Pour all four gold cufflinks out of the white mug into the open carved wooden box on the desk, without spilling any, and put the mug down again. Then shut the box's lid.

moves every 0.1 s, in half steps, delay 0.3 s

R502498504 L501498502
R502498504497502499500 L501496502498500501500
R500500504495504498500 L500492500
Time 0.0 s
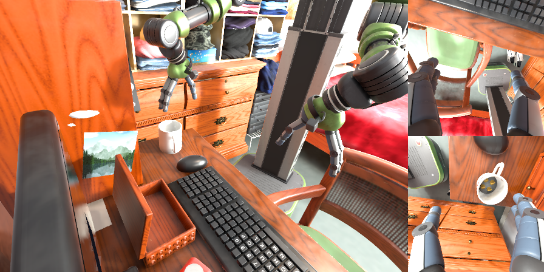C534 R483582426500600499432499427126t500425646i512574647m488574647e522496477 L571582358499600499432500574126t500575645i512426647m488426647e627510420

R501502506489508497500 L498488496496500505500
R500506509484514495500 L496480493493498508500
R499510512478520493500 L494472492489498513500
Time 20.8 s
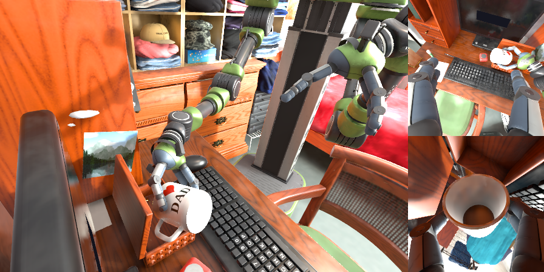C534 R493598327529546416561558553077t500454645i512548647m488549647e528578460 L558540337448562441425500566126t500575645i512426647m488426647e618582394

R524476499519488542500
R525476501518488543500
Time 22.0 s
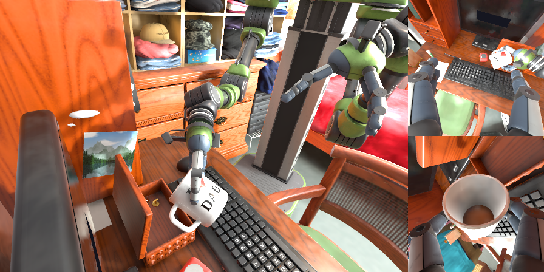C534 R501591331496578438498562578077t500454645i512548647m488549647e534579458 L558540337448562441425500566126t500575645i512426647m488426647e618582394

R459500638493472535500
R461504637496472536500
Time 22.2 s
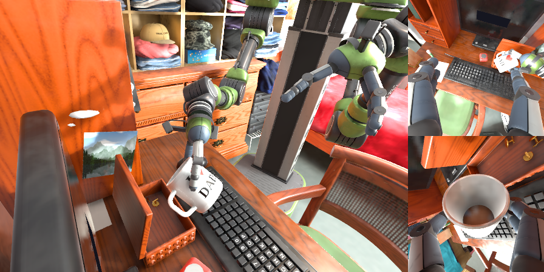C534 R497590343491577437482561577077t500454645i512548647m488549647e534589467 L558540337448562441425500566126t500575645i512426647m488426647e618582394

R462506636494470537500
R464510636494470537500
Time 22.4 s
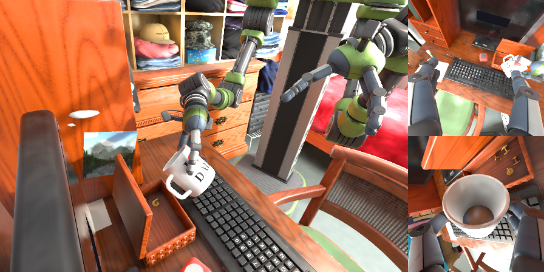C534 R494590351488575435472560575077t500454645i512548647m488549647e533592471 L558540337448562441425500566126t500575645i512426647m488426647e618582394

R468514634494470537500
R470518630494470537500
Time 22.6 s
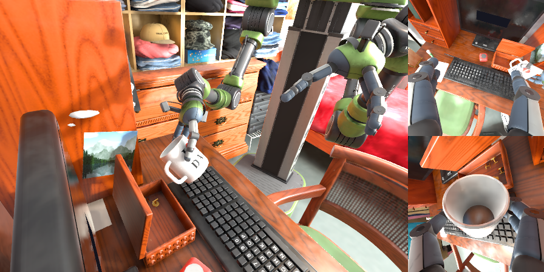C534 R490591366485572432457557570077t500454645i512548647m488549647e533600483 L558540337448562441425500566126t500575645i512426647m488426647e618582394

R473520622494470537500
R475524612494470537500
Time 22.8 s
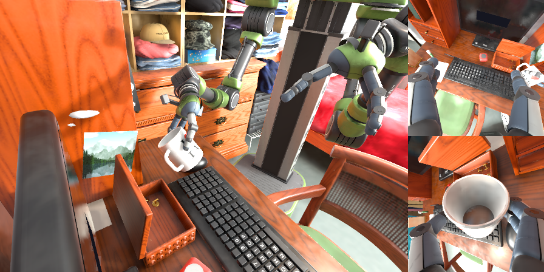C534 R487592377483569430445552565077t500454645i512548647m488549647e533604490 L558540337448562441425500566126t500575645i512426647m488426647e618582394

R477524600495470539500
R480526587495470539500
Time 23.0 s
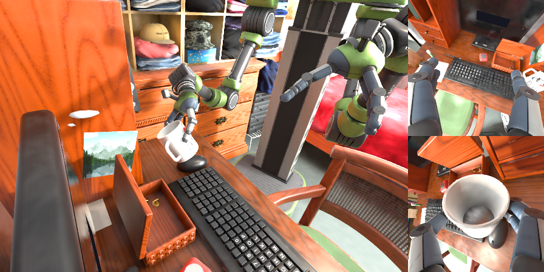C534 R484593388482566427434547559077t500454645i512548647m488549647e534607497 L558540337448562441425500566126t500575645i512426647m488426647e618582394

R484526574495470539500
R486528561494470537500
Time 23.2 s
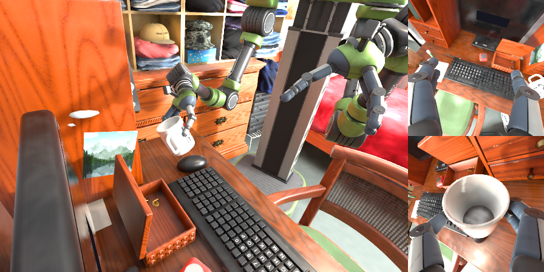C534 R482595397481563424424539552077t500454645i512548647m488549647e535609502 L558540337448562441425500566126t500575645i512426647m488426647e618582394

R489530553494470537500
R491534548494472537500
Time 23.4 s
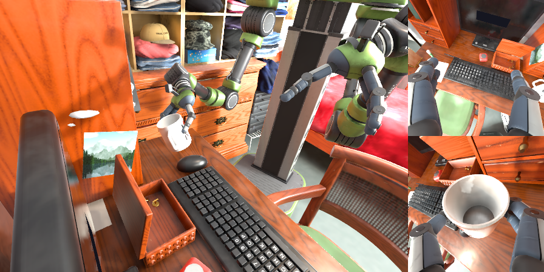C534 R480598404480559422416531544077t500454645i512548647m488549647e535610505 L558540337448562441425500566126t500575645i512426647m488426647e618582394

R491542543494476532500
R490548537496480527500
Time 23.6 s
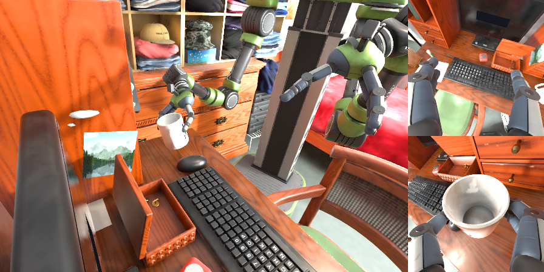C534 R479600409481556419409522536077t500454645i512548647m488549647e536611508 L558540337448562441425500566126t500575645i512426647m488426647e618582394

R492546529497484520500
R495538521497490513500
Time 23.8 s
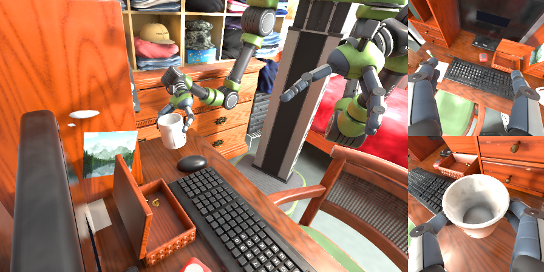C534 R478603412482553417406514530077t500454645i512548647m488549647e536611509 L558540337448562441425500566126t500575645i512426647m488426647e618582394

R496524513499494507500
R497516508
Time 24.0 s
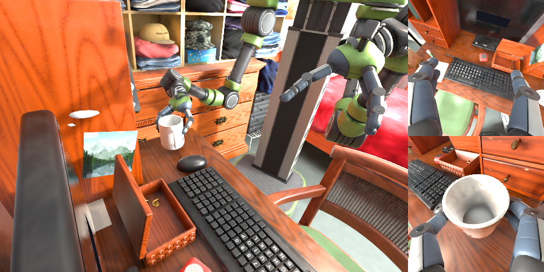C534 R477608416483550415403505522077t500454645i512548647m488549647e537612511 L558540337448562441425500566126t500575645i512426647m488426647e618582394

R500506504501498502500
R502502504501500502500
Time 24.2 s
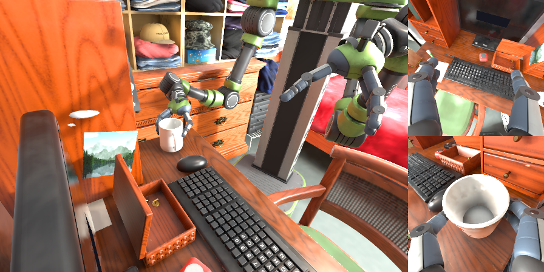C534 R477611417484548414402502519077t500454645i512547647m488549647e538613512 L558540337448562441425500566126t500575645i512426647m488426647e618582394

hold
hold
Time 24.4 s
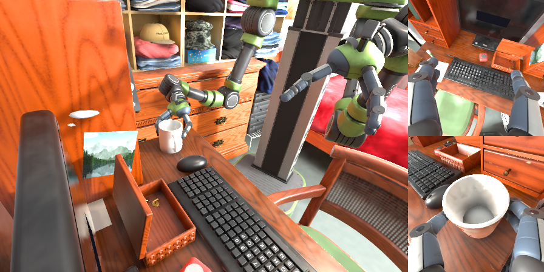C534 R476612418484548414402501518077t500454645i512547647m488549647e538613512 L558540337448562441425500566126t500575645i512426647m488426647e618582394

R501498502
hold
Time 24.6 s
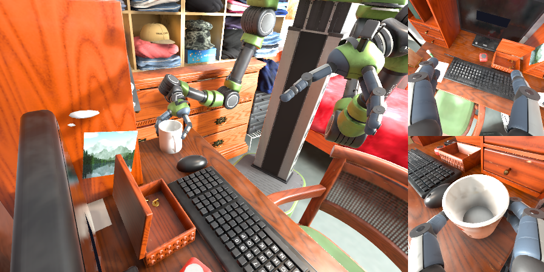C534 R476613418484548414402500518077t500454645i512548647m488549647e538613512 L558540337448562441425500566126t500575645i512426647m488426647e618582394

Rt500512500i500490500m500489500
Rt500501500i500500501m500500501
Rt500499500i500501500m500501500
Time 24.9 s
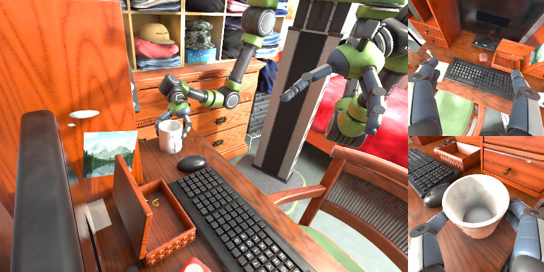C534 R476613418484549414402500519077t500454645i512548647m488549647e538613512 L558540337448562441425500566126t500575645i512426647m488426647e618582394

Rt500497500i500502500m500502500
R501500502t500497500i500503500m500503500
Rt500491500i500508500m500508500
Rt500491500
Rm500503500
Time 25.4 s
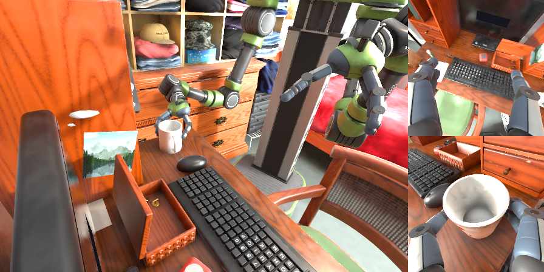C534 R476612418484548414402500519084t500450645i512551647m488552647e538613512 L558540337448562441425500566126t500575645i512426647m488426647e618582394

Ri500501500
hold
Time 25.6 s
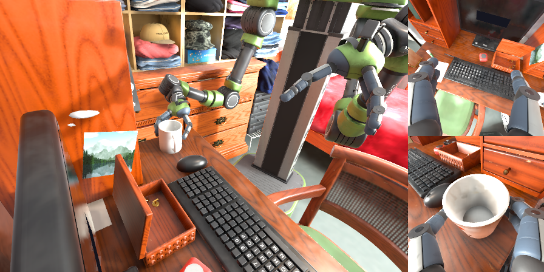C534 R476613418484548414402500519095t500444646i512556647m488557647e538613512 L558540337448562441425500566126t500575645i512426647m488426647e618582394

hold
hold
hold
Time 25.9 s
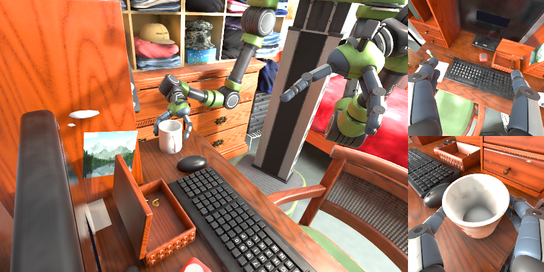C534 R476613418484548414402500519098t500442645i512557647m488557647e538613512 L558540337448562441425500566126t500575645i512426647m488426647e618582394

hold
R501500497
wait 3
R500490504t500496500i500504500m500504500
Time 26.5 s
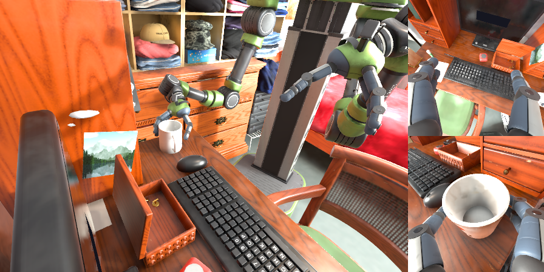C534 R476613417484548414402500519098t500442645i512557647m488557647e538613512 L558540337448562441425500566126t500575645i512426647m488426647e618582394

R503480510t500491500i500509500m500509500
R505458518
R508436520i500505499
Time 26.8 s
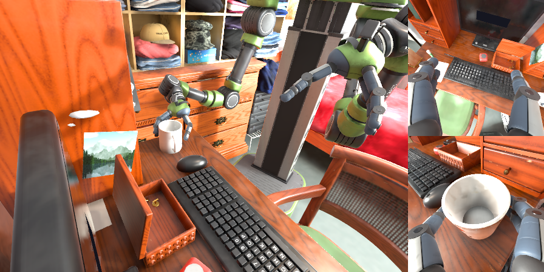C534 R476613417484549414402500519099t500442645i512557647m488557647e538613512 L558540337448562441425500566126t500575645i512426647m488426647e618582394

R515410515500508500500
R521394501500516500500t500504500i500497499m500497499
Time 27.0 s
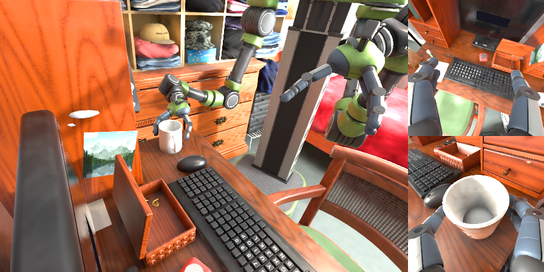C534 R476611418484549414402500519110t500436646i512563647m488563647e538613512 L558540337448562441425500566126t500575645i512426647m488426647e618582394

R526392468498524501500i500496500
R530400437498526501500t500505500i500495500m500496500
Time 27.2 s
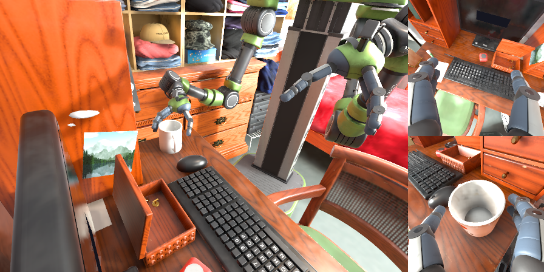C534 R477606420484549414402500519116t500433645i512565647m488566647e537612512 L558540337448562441425500566126t500575645i512426647m488426647e618582394

R530416410498526501500t500505500i500495500m500495500
R526430394498524501500t500505500i500495500m500494500
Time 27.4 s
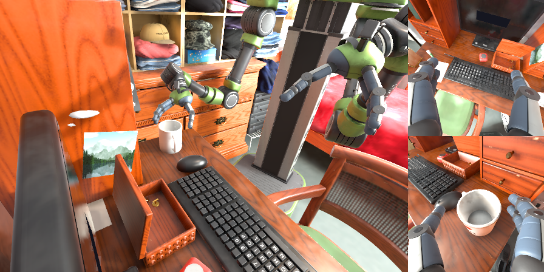C534 R479596420479549415403500524112t500435646i512564646m488564647e536612511 L558540337448562441425500566126t500575645i512426647m488426647e618582394

R521444383498522501500t500505500i500495500
R518452378498520501500t500508500i500491500m500492500
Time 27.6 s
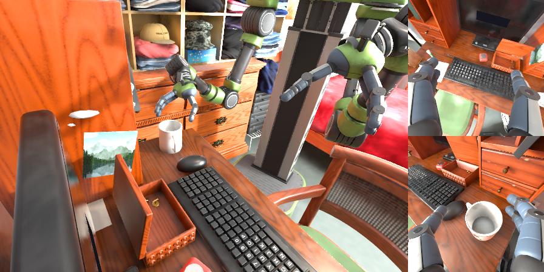C534 R481588414472549417405500532107t500438646i512561647m488562647e536611506 L558540337448562441425500566126t500575645i512426647m488426647e618582394

R514460374498518501500t500505500i500495500m500494500
R509466374498518501500t500508500i500492500m500491500
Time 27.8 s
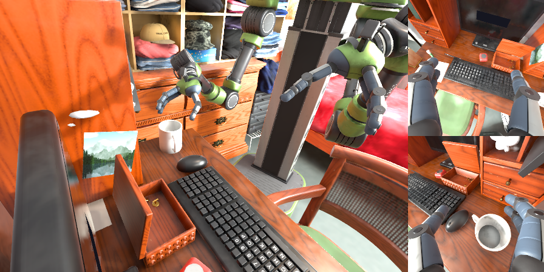C534 R483583404466549419408499538100t500441646i512558646m488558646e535609500 L558540337448562441425500566126t500575645i512426647m488426647e618582394

R504472372498518501500t500505500m500494500
R499476372498516501500t500508500i500491500m500491500 L501498502
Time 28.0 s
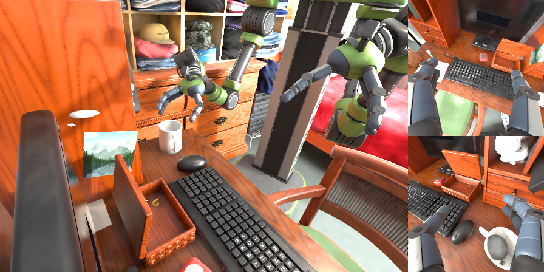C534 R484579394461548421410500544091t500445646i512553646m488554646e534606493 L558540337448562441425500566126t500575645i512426647m488426647e618582394

R494480370498516501500t500502500i500498500m500498500
R489484370500516500500t500508500i500494500m500493500
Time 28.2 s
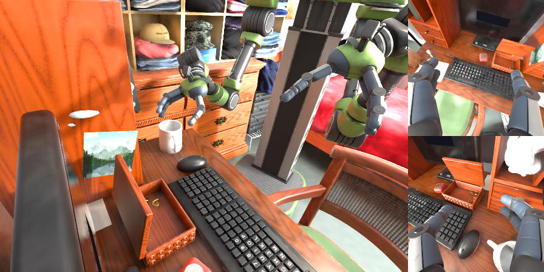C534 R484576383457548423413500549084t500449646i512550646m488550646e533602486 L558540337448562441425500566126t500575645i512426647m488426647e618582394

R483488371500516500500i500493500m500493500
R477492372498516501500t500512500i500488500m500488500
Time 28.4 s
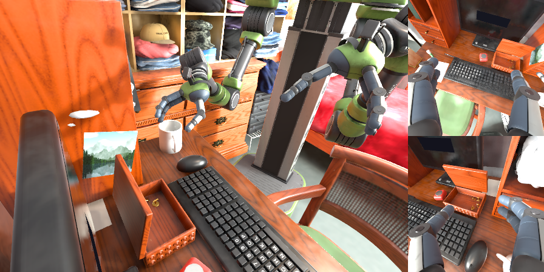C534 R484574374454548425415500552078t500452646i512547646m488547646e533600483 L558540337448562441425500566126t500575645i512426647m488426647e618582394

R469496374498516501500t500505500i500495500m500496500
R462502378498516501500i500498500m500498500
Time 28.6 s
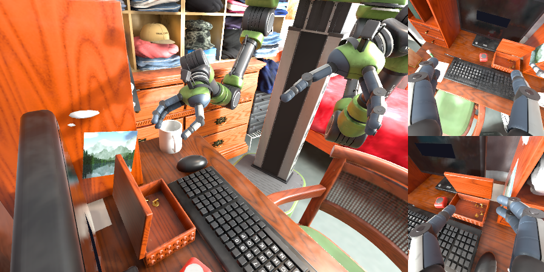C534 R483573360450548428418500557071t500456646i512544646m488543646e532592472 L558540337448562441425500566126t500575645i512426647m488426647e618582394

R451508383500518500500t500503500i500497500m500497500
R440516393501518502500t500512498i500491499m500490499
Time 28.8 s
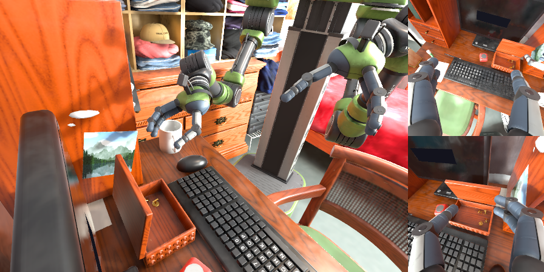C534 R481572349447548430421500561058t500462646i512537646m488537646e531585465 L558540337448562441425500566126t500575645i512426647m488426647e618582394

R437520413499518503500t500503500i500498500m500498500
R438524437499516503500t500510498i500492499m500492499
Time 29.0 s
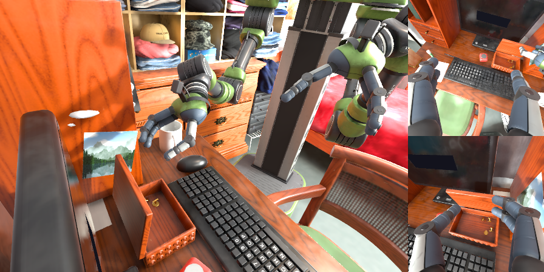C534 R478572338443548433424500565057t500463646i512537646m488536646e530577458 L558540337448562441425500566126t500575645i512426647m488426647e618582394

R449522463500512500500t500496501i500502501m500502501
R462516484500508500500
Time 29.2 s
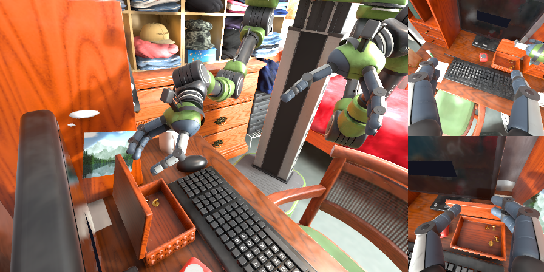C534 R473573329440548436427500569045t500469645i512532646m488531646e528566452 L558540337448562441425500566126t500575645i512426647m488426647e618582394

R479510498
Rm500502500
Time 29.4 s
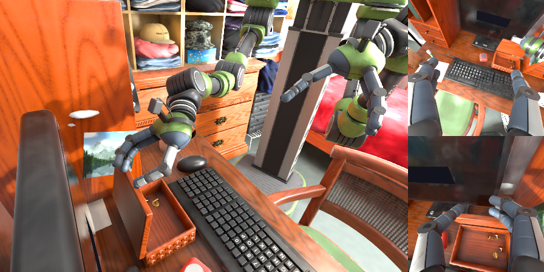C534 R468575323436547439431500572041t500472645i512530646m488530646e527556448 L558540337448562441425500566126t500575645i512426647m488426647e618582394

hold
hold
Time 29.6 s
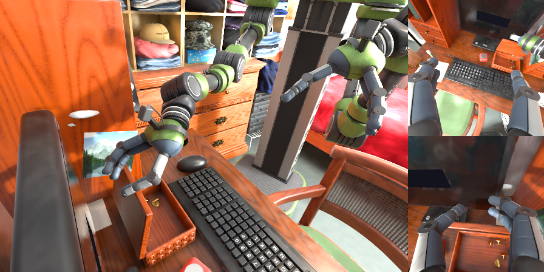C534 R465577321435547440432500574047t500467646i512532647m488532647e525551446 L558540337448562441425500566126t500575645i512426647m488426647e618582394

R501498506
hold
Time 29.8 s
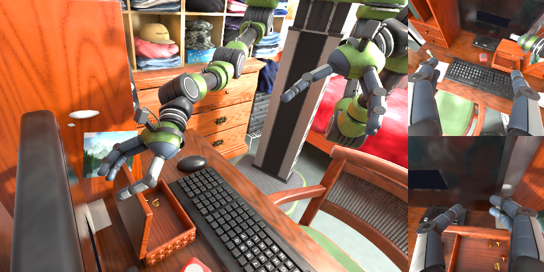C534 R464577321435547441433500574049t500466646i512533647m488532647e525551446 L558540337448562441425500566126t500575645i512426647m488426647e618582394

R505502509
R511506512
R521514519
R531520525502500499500
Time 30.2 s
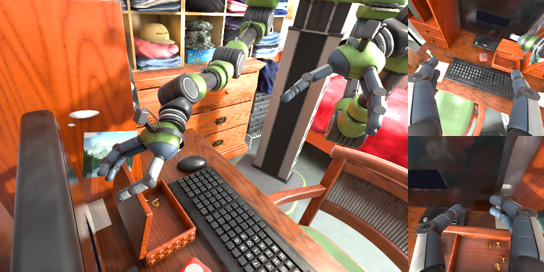C534 R464578321435547441432500574050t500466646i512533647m488533647e525550446 L558540337448562441425500566126t500575645i512426647m488426647e618582394

R542524533503500496500
R551526539504500495500
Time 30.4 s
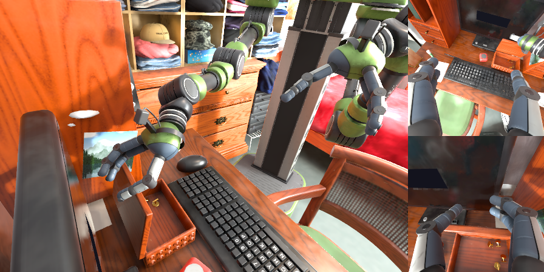C534 R465578322435547441433500574050t500466646i512533647m488533647e526555447 L558540337448562441425500566126t500575645i512426647m488426647e618582394

R559534544504500495500
R559544544503500494500
